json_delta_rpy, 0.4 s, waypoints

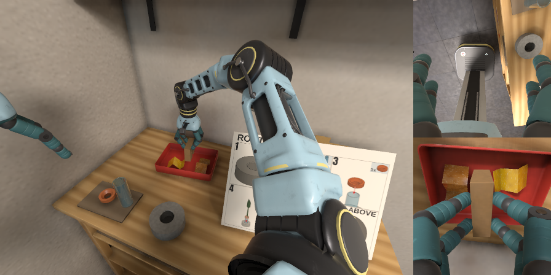R 502 -528 129, 4 -2 -100, 90 42 3, 18, tips 19 -17 130, 19 17 131, -19 17 131, -19 -18 131. L 469 -75 371, 0 0 -100, 0 -100 0, 112, tips 19 66 131, 19 -66 131, -19 -66 131, -19 66 131. Base. Head -55 35. Camera 104 -75 581, 47 -67 -58, -82 -57 0

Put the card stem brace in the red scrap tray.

{"right": {"position": {"x": 0.0, "y": -1.0, "z": -24.9}, "rotation": {"roll": 0.0, "pitch": -0.1, "yaw": 0.1}, "grip": 0.04, "thumb": {"thumb_x": 0.0, "thumb_y": 10.6, "thumb_z": -3.9}, "index": {"index_x": 0.0, "index_y": -17.9, "index_z": -7.1}, "middle": {"middle_x": 0.0, "middle_y": -19.5, "middle_z": -8.2}, "ring": {"ring_x": 0.0, "ring_y": 18.5, "ring_z": -7.3}}, "left": {"position": {"x": 0.1, "y": -0.1, "z": -0.2}, "rotation": {"roll": -0.1, "pitch": 0.0, "yaw": 0.0}}}
